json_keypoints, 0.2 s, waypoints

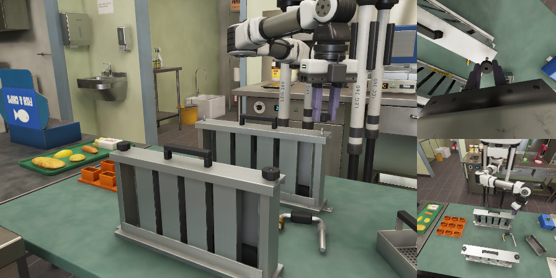R 748 254 227, 2 -2 -100, -75 66 -3, 26. Base. Camera 1484 522 387, -75 -61 -27, -63 78 -3
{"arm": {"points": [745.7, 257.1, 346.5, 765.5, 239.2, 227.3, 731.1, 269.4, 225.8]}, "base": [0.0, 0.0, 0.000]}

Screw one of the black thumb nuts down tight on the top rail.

{"arm": {"points": [744.8, 255.0, 333.5, 755.0, 245.6, 213.9, 740.0, 258.8, 213.2]}, "base": [0.1, 0.0, 0.000]}
